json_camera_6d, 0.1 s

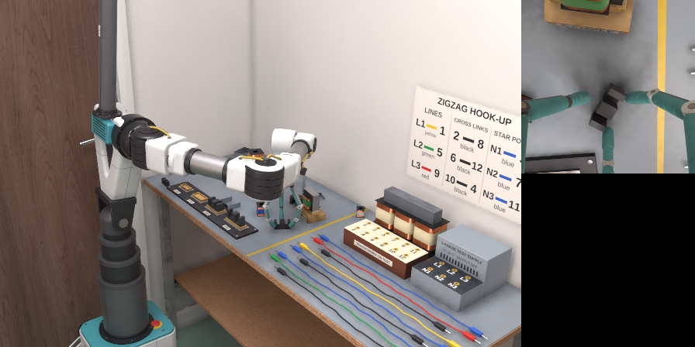R 72 163 2074, 0 91 42, 2 42 -91, 50, tips 0 -32 201, 27 15 200, -27 15 200. Base. Camera 1837, 0 -91 -42
{"arm": {"position": [0.072, 0.163, 2.074], "rotation": [1.000, -0.007, 0.024, 0.025, 0.420, -0.907], "gripper": 0.050, "thumb": [0.000, -0.032, 0.201], "index": [0.027, 0.015, 0.200], "middle": [-0.027, 0.015, 0.200]}, "base": [0.000, 0.000, 0.000]}

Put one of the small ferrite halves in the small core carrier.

{"arm": {"position": [0.072, 0.162, 2.074], "rotation": [1.000, -0.007, 0.024, 0.024, 0.420, -0.907], "gripper": 0.043, "thumb": [0.000, -0.029, 0.201], "index": [0.023, 0.013, 0.199], "middle": [-0.023, 0.013, 0.199]}, "base": [0.000, 0.000, 0.000]}
